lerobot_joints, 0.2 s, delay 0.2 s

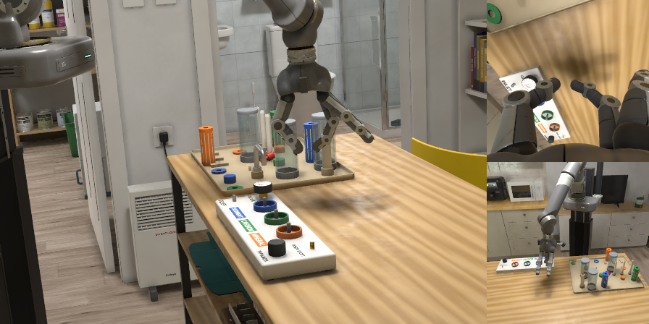R joints -21 55 -25 90 19 48 -40, 674 36 133, 4 0 -100, 99 15 3, 18, tips 0 -26 174, 30 119 162, 0 15 174, -30 122 159. Torso joints 893. Base. Camera 951 -1618 534, -24 94 -25, 97 23 -7
{"j1.pos": -21.2, "j2.pos": 54.5, "j3.pos": -25.2, "j4.pos": 89.6, "j5.pos": 19.2, "j6.pos": 47.7, "j7.pos": -39.7, "grip.pos": 12, "thumb_x.pos": 0.0, "thumb_y.pos": -26.2, "thumb_z.pos": 173.6, "index_x.pos": 30.3, "index_y.pos": 119.0, "index_z.pos": 162.0, "middle_x.pos": 0.0, "middle_y.pos": 14.8, "middle_z.pos": 173.9, "ring_x.pos": -30.3, "ring_y.pos": 122.3, "ring_z.pos": 158.8, "t1.pos": 893.0, "forward.pos": 0.0, "left.pos": 0.0, "turn_left.pos": 0.0}

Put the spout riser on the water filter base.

{"j1.pos": -26.2, "j2.pos": 54.6, "j3.pos": -23.4, "j4.pos": 87.1, "j5.pos": 15.9, "j6.pos": 49.6, "j7.pos": -43.8, "grip.pos": 24, "thumb_x.pos": 0.0, "thumb_y.pos": -30.8, "thumb_z.pos": 175.7, "index_x.pos": 30.3, "index_y.pos": 124.6, "index_z.pos": 156.9, "middle_x.pos": 0.0, "middle_y.pos": 28.5, "middle_z.pos": 178.4, "ring_x.pos": -30.3, "ring_y.pos": 124.8, "ring_z.pos": 157.0, "t1.pos": 892.7, "forward.pos": 0.0, "left.pos": 0.0, "turn_left.pos": 0.0}
